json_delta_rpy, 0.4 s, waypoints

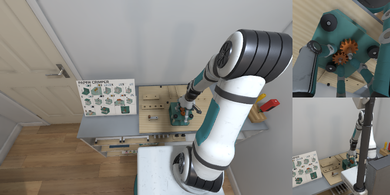R 453 -97 152, 6 2 -100, 38 93 4, 40, tips 0 -28 146, 106 -35 135, 17 22 147, -17 23 147, -107 -35 134. Base. Camera 16 183 905, 59 -3 -81, -5 -100 0

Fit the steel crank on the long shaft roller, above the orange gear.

{"arm": {"position": {"x": 0.2, "y": 39.2, "z": 43.5}, "rotation": {"roll": -0.2, "pitch": 0.7, "yaw": 1.4}, "thumb": {"thumb_x": 0.0, "thumb_y": -0.2, "thumb_z": 0.2}, "index": {"index_x": 6.6, "index_y": -1.5, "index_z": -5.3}, "middle": {"middle_x": 0.0, "middle_y": 1.0, "middle_z": 0.0}, "ring": {"ring_x": 0.3, "ring_y": -0.2, "ring_z": 0.0}, "little": {"little_x": -6.6, "little_y": -2.8, "little_z": -7.0}}, "base": {"forward": 0.0, "left": -0.1, "turn_left": 0.0}}
